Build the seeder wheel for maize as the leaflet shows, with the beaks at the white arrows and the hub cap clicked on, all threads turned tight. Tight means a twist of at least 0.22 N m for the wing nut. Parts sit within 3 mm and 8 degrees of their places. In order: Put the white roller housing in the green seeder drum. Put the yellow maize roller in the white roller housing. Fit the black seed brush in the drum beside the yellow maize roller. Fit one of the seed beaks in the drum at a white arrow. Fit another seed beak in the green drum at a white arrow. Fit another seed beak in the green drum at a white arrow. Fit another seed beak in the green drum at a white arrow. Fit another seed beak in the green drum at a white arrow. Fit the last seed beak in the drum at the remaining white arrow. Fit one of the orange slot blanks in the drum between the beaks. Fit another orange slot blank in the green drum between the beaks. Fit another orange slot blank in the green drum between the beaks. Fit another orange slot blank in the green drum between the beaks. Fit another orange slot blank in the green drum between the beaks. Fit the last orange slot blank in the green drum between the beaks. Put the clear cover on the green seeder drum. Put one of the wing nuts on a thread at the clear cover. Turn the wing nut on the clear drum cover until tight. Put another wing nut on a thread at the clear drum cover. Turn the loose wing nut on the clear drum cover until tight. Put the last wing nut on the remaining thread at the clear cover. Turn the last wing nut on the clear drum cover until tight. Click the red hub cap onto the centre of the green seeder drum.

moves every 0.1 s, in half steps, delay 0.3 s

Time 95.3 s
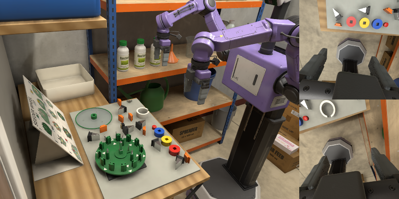C530 R524618548500600500463500593094e586550603 L553616452500600500463500593094e635544458

hold
B500500505
B500500518
R500500498 L502500498 B500500535
B500500551
B500500563
R503498493 L503500495 B500500569
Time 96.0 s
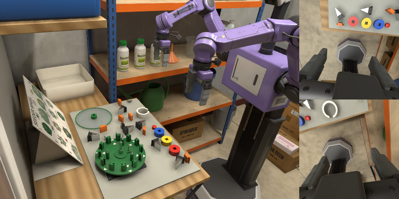C530 R523618542500600500458500591094e583550599 L557616448500600500458500591094e639544456

B500500570
B500500566
R500500502 B500500558
B500500544
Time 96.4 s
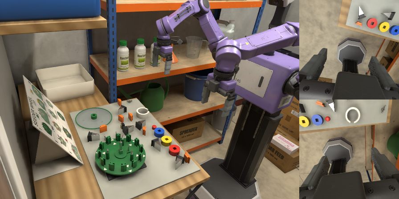C530 R524618514500600500442500581094e571550582 L575616428500600500442500581094e653544453

B500500527
R499500504 B502500511
R497500507 L495500505 B509500505
L495500503 B522500507
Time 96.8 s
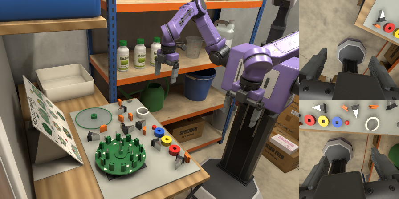C530 R528618495500600500431500573094e565550569 L590616417500600500431500573094e664544452

B536500514
B549501519
B557501523
L498504492 B562501524
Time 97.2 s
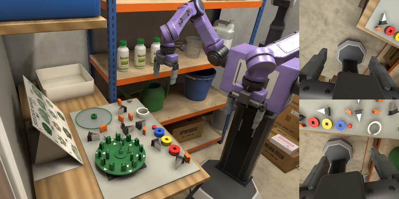C530 R523617488500600499430500571094e558550562 L587615411500600499430500571094e660544447

L502500500 B564501525
R502498502 B562502525
B556501523
B546501518
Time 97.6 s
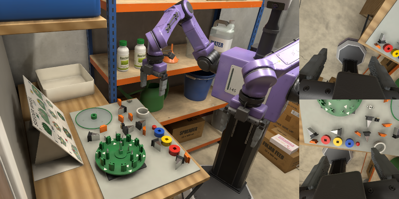C530 R508618459500600500425500566094e539550536 L577616387500600500425500566094e648544429

R503498504 L503498504 B535501513
B521500508
hold
hold
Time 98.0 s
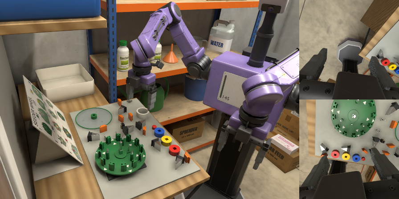C530 R498619435500600500421500562094e524550515 L571617367500600501421500562094e640544414

hold
hold
hold
hold
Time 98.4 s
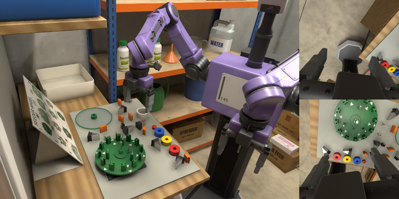C530 R497618435500600500421500562094e523550513 L570616367500600500421500561094e639544413

R500494500e500494500 L500494500e500494500
R503480504e500482500 L501478504e500482500
R502462502e500464500 L500462502e500464500
R500446500e502450500 L500446500e500450500
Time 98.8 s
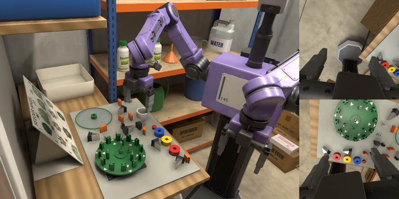C530 R497618434500600500421500562094e523550513 L570616366500600500421500561094e639544413

R500432498e504440499 L500432498e502442502
R500432500e502440500 L500434500e502440502
R500434500e502440500 L500434500e500440502
R500438502e500442500 L502438502e500442500
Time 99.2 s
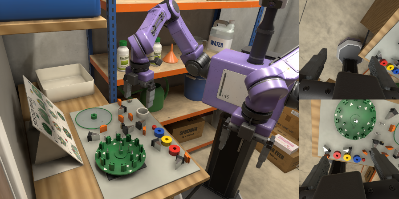C530 R497611434500600500421500561094e523543513 L570609367500600500421500562094e639538413

R500444500e500442500 L500442500e500442500
R500444500e500442500 L500444500e500442500
R500442500e500442500 L500444500e500442500
R500446500e498444500 L500448500e500442500
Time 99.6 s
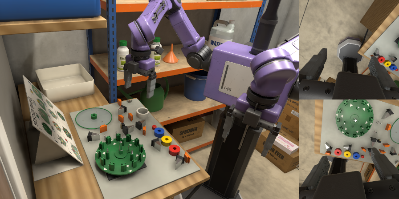C530 R497600435500600500421500561094e524533513 L570598367500600500421500561094e639528413

R500456500e496448499 L502458500e498446498
L500474500
hold
hold
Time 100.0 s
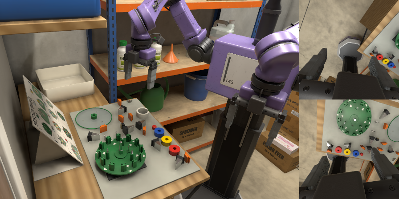C530 R497592434500600500421500562094e523524513 L570590367500600500421500562094e639519413

hold
hold
hold
hold
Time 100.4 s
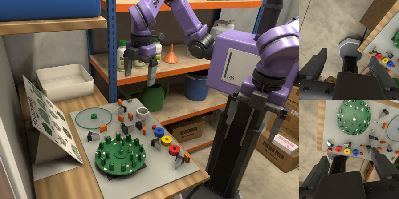C530 R497591434500600500421500562094e523522513 L570589367500600500421500561094e638517413

Re520484490
Re541472479
Re557462470
Re564462464
Re555470468
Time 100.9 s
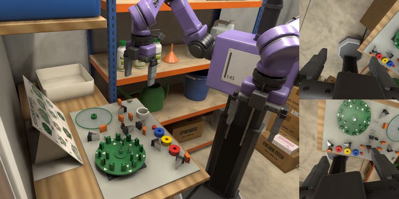C530 R497591435500600500421500562094e525521512 L570589367500600500421500561094e638517413

hold
hold
hold
hold
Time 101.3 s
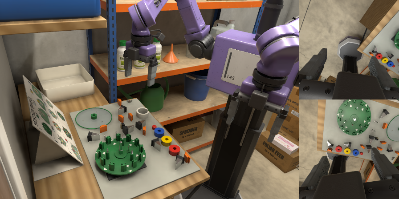C530 R497591434500600500421500561094e534516507 L570589367500600500421500561094e638517413

hold
hold
R496502509500510500500
R486508523500522500500
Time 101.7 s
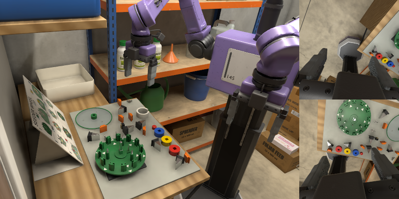C530 R497591434500600500421500562094e534515507 L570589367500600500421500561094e638517413

R471528547500546500500
R457550570500566500500
R450574592500584500500
R449590607500592500487
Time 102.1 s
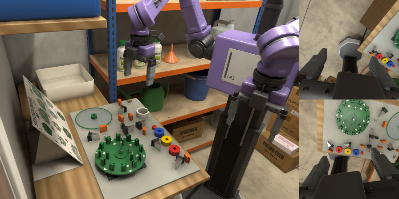C530 R495592437500600500428500569094e535515508 L570589367500600500421500561094e638517413

R452602614500596500500
R461608618500598500500
R470612619500598502500
R480614621500600502500e494504489
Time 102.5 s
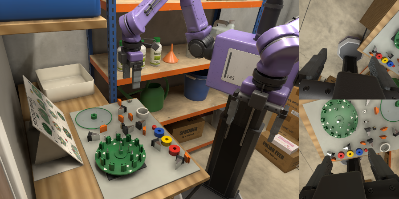C530 R487605453500600500468500595081e536514510 L570589367500600500421500561094e638517413

R492616620502598502500e487508484
R502618618502598500500
R512618616502598500500
R522620614500598502500
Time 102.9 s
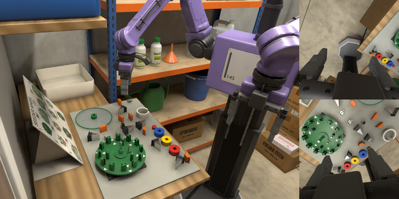C530 R483623471500600499522500598081e535515509 L570589367500600500421500561094e638517413

R532620612500598502500
R541620610500598502500
R551618608502598502500
R557616607502598500500
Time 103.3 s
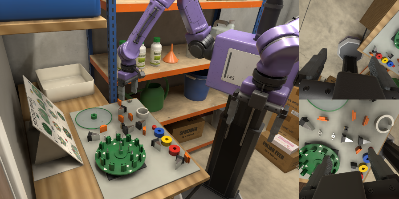C530 R486643489500600499569500572081e530518506 L570589367500600500421500561094e638517413

R562612599502598500500
R564606591500596500500
R561594575502586502500
R554578560502572502500
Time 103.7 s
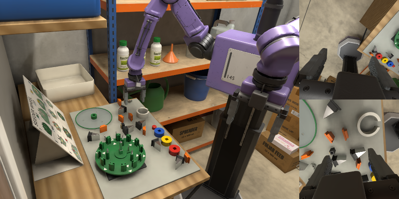C530 R494662506500600499597500526081e518526508 L570589367500600500421500561094e638517413

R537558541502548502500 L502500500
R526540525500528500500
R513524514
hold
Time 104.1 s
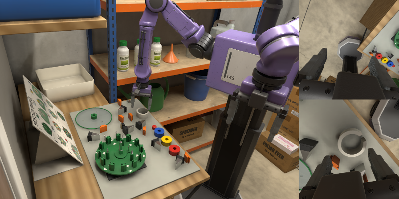C530 R502675517500600500599500483081e509537517 L570588367500600500421500561094e638517413

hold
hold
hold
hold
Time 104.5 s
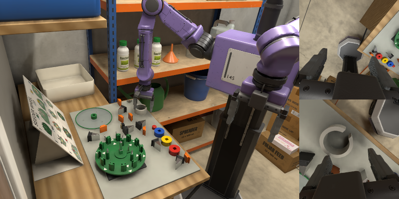C530 R504678519500600500598500478081e507539520 L570589367500600500421500561094e639517413

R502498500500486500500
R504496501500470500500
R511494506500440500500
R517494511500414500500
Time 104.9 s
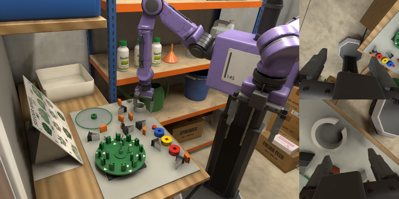C530 R504678519500600500598500479081e507539520 L570589367500600500421500561094e639517413

R526494517500392500500
R533494520500380500500
R538494525500374500500
R543494530500372500500
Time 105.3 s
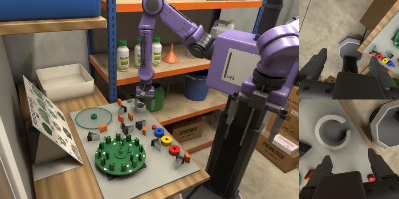C530 R506678520500600500598500519081e508539520 L570589367500600500421500561094e638517413

R543496532500372500500e500500490
R541496532500372500500e496502482
R535496529502372500500e494504473
R529496529502372500500e491506469
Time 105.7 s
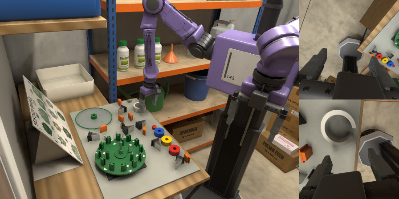C530 R512677524500600500562500578081e508538521 L570589367500600500421500561094e638517413

R518498527502372498500e491510465
R509500525500372498500
R494500522500372498500
R483500516500372500500
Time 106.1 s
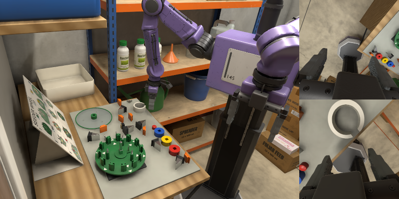C530 R517676529500600500496500600081e507539517 L570589367500600500421500561094e638517413

R470500510500372500500
R458502505500372500500
R451502500500372500500
R448502497500372500500
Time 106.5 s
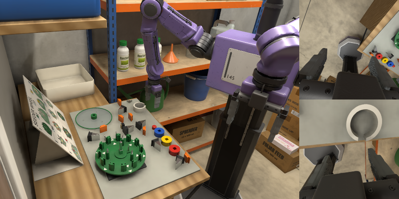C530 R515676532500600500432500573081e506541510 L570589367500600500421500561094e638517413

R450502496500372500500
R452504496500372500500e497508478
R458504495500372500500e499508484
R464504495500374500500e498506490
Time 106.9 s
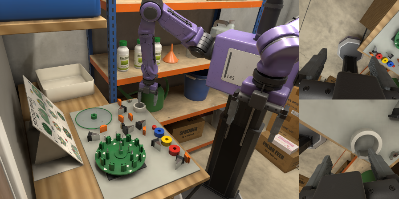C530 R507677532500600500401500511081e506542506 L570589367500600500421500561094e638517413

R473504496500388500500e499504496
R477504497500408500500
R485504497500438500500
R489504498500464500500
